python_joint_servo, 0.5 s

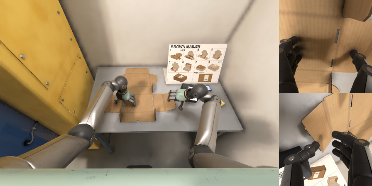R joints 16 -2 28 83 -72 -71 -30, 590 -230 928, 38 32 -87, 16 90 41, 28, tips 0 -23 145, 23 22 146, 0 23 146, -23 23 146. L joints 29 -1 -13 59 -44 -82 -33, 593 103 869, 5 -1 -100, -2 100 -1, 112, tips 0 66 145, 23 -66 146, 0 -64 147, -23 -64 147. Torso joints 927. Base. Head 0 54. Camera 121 0 1644, 58 0 -81, 0 -100 0
right.servo_j([0.283, -0.043, 0.485, 1.442, -1.250, -1.240, -0.532])
right.gripper.move(0.028)
right.move_thumb(0.000, -0.023, 0.145)
right.move_index(0.023, 0.022, 0.146)
right.move_middle(0.000, 0.023, 0.146)
right.move_ring(-0.023, 0.023, 0.146)
left.servo_j([0.507, -0.017, -0.229, 1.025, -0.770, -1.438, -0.570])
left.gripper.move(0.112)
left.move_thumb(0.000, 0.066, 0.145)
left.move_index(0.023, -0.066, 0.146)
left.move_middle(0.000, -0.064, 0.147)
left.move_ring(-0.023, -0.064, 0.147)
torso.move(0.927)
base.move(0.000, 0.000, 0.000)
head.move(-0.002, 0.949)

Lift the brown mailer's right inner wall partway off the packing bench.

right.servo_j([0.309, 0.012, 0.535, 1.321, -1.268, -1.160, -0.576])
right.gripper.move(0.030)
right.move_thumb(0.000, -0.025, 0.145)
right.move_index(0.023, 0.023, 0.146)
left.servo_j([0.506, 0.001, -0.276, 0.999, -0.735, -1.386, -0.569])
left.gripper.move(0.098)
left.move_thumb(0.000, 0.060, 0.146)
left.move_index(0.023, -0.060, 0.148)
torso.move(0.926)
head.move(-0.004, 0.950)
